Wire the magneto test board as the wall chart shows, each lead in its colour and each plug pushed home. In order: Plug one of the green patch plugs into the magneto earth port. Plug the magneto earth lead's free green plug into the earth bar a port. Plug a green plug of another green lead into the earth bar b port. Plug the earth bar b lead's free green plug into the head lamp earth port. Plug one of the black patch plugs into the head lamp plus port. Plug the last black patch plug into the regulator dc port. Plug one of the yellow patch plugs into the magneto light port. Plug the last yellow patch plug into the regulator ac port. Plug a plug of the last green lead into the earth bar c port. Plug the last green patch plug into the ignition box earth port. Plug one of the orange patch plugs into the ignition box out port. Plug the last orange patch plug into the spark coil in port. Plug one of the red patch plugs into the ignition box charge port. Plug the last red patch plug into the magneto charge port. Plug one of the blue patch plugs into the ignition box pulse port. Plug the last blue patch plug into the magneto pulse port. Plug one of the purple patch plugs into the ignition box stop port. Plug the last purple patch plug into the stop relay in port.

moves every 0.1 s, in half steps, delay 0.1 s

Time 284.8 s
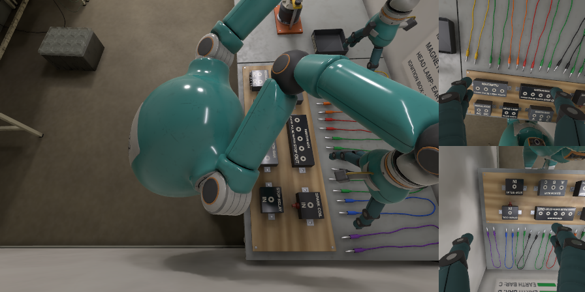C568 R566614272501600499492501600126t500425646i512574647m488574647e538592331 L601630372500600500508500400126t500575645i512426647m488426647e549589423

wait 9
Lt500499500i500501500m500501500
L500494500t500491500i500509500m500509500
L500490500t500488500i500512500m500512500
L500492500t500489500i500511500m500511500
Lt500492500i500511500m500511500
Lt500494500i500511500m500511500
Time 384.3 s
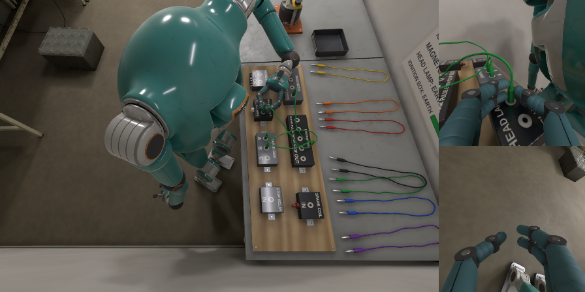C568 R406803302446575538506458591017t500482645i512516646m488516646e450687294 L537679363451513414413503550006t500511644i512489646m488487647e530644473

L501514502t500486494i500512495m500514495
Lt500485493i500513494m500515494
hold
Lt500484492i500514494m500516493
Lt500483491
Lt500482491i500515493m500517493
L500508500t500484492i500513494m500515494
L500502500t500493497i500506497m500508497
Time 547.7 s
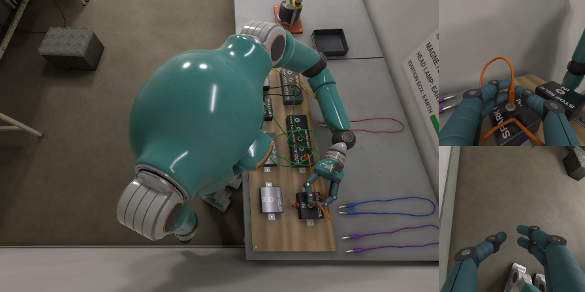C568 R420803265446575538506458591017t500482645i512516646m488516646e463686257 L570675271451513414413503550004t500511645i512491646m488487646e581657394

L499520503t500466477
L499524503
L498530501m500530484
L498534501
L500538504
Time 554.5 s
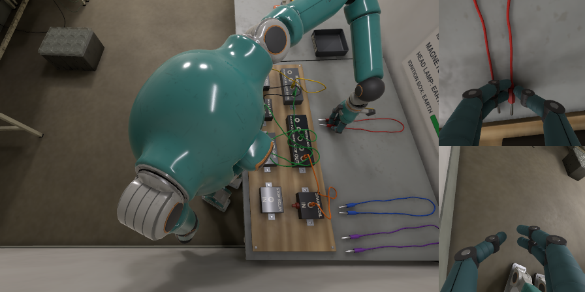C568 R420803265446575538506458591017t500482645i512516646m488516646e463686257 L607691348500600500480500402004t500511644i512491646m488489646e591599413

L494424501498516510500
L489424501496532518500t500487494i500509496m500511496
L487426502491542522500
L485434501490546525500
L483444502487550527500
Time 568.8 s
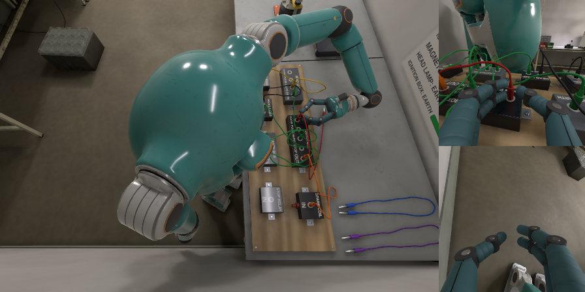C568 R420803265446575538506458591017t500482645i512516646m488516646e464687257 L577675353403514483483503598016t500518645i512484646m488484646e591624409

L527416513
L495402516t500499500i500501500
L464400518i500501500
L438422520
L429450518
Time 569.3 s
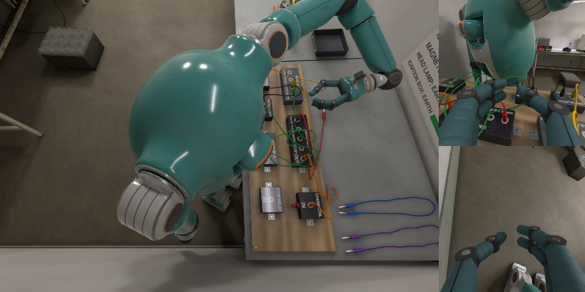C568 R420803265446575538506458591017t500482645i512516646m488516646e464687257 L575653357403515483483503599017t500517645i512484646m488483646e589610416

L434474516
L448490513
L470498507
L490500503
hold
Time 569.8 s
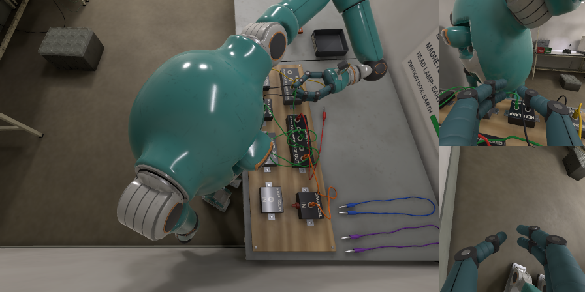C568 R420803265446575538506458591017t500482645i512516646m488516646e464687257 L561647360403514483483503598016t500517645i512484646m488483646e582599423

hold
L500500500
B496504494
B489511484
B481520474
B474526466
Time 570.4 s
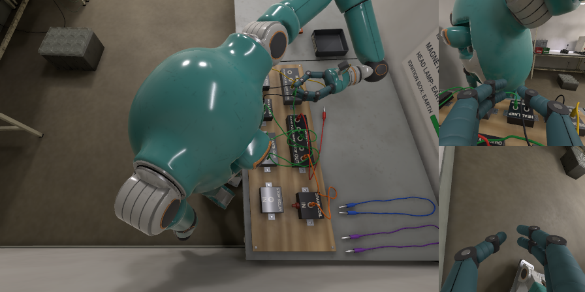C568 R417803271447575540509458590017t500482645i512516646m488516646e462687260 L562647361402514486486503599016t500517645i512484646m488483646e583599424

B470531459
B468533456
B469533456
B472530460
B476526466
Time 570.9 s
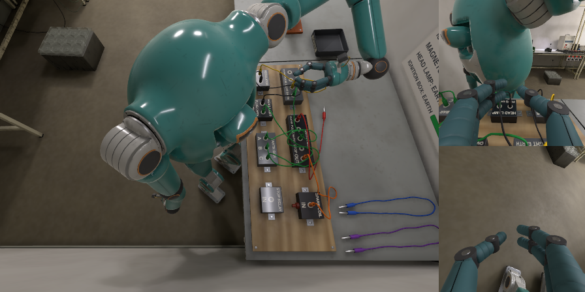C568 R405803309455575548524458588017t500482645i512516646m488516646e446687292 L563647374401514503503503600016t500517645i512484646m488483646e596599431

B481519474
B488512484
hold
hold
hold
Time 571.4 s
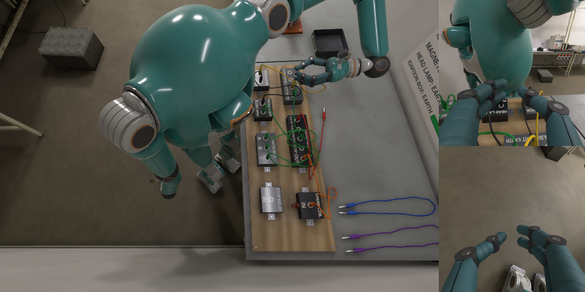C568 R403803321458575551529458586017t500482645i512516646m488516646e443687302 L564647378401514508508503600016t500517645i512484646m488483646e599599433

hold
hold
hold
hold
L520500490507498492500
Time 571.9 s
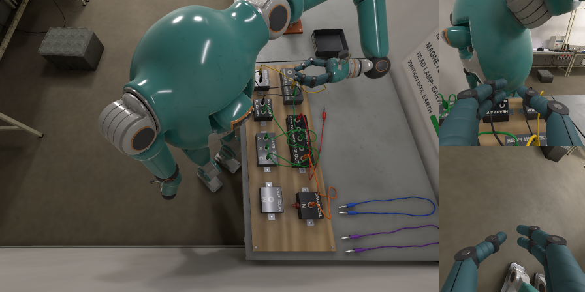C568 R403803320458575551529458586017t500482645i512516646m488516646e443687302 L564647377401514508508503600016t500517645i512484646m488483646e599599433

L543500483514496484500
L558500477522494473500
L559500474529492465500
L557502475533488459500
L553504477535482455500
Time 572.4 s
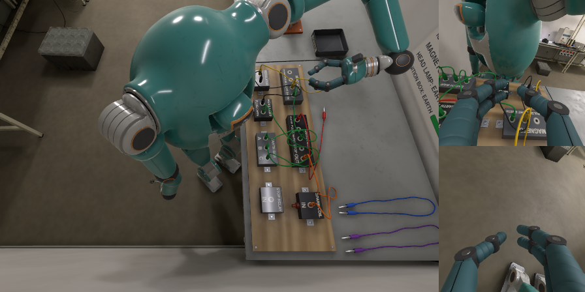C568 R403803320458575551529458586017t500482645i512516646m488516646e443687302 L578648371408539507499480598016t500517645i512484646m488483646e601597430

L550506479535478455500
L545508482534476453500
L538510483534472451500
L535512485529468451500
L531514486526464451500
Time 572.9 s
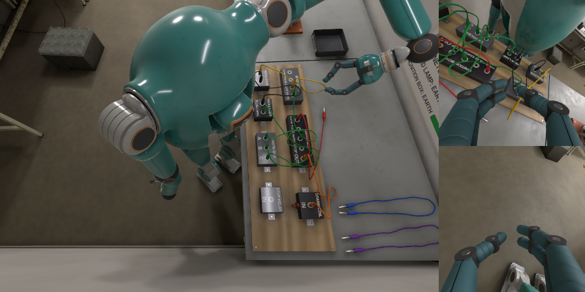C568 R403803320458575551529458586017t500482645i512516646m488516646e443687302 L590652366432573505462459583016t500517645i512484646m488483646e600591430

L528516488525462451500
L525518487520460452500
L521522489517458451500
L520526490514456452500
L516530492510454454500
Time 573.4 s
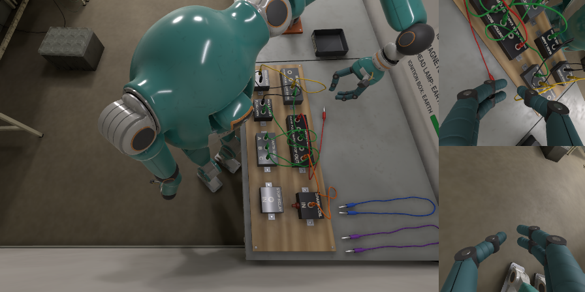C568 R403803320458575551529458586017t500482645i512516646m488516646e443687302 L597657363467594503423471556016t500517645i512484646m488483646e597586432

L512532494505458457500
L509534495501464463500
L505536497501474475500
L504536498501484484500
L502522499500492491500
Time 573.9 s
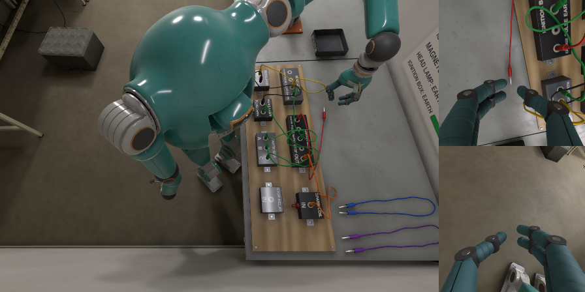C568 R403803320458575551529458586017t500482645i512516646m488516646e443687302 L600666362498600500404498527016t500517645i512484646m488483646e597586434

L500508500
hold
hold
L500526496500498500500
L500554491500494500500
L499570489501490502500e520536478
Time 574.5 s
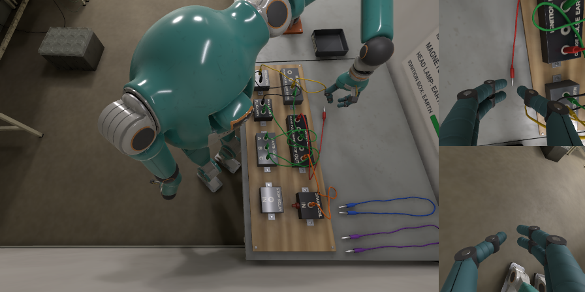C568 R403803320458575551529458586017t500482645i512516646m488516646e443687302 L601672361500600500403500524016t500517645i512484646m488483646e599591431

L498574492500490500500e519538479
L499570494500492500500
L499564498
L502546499
L500532500t500496500i500504500m500504500
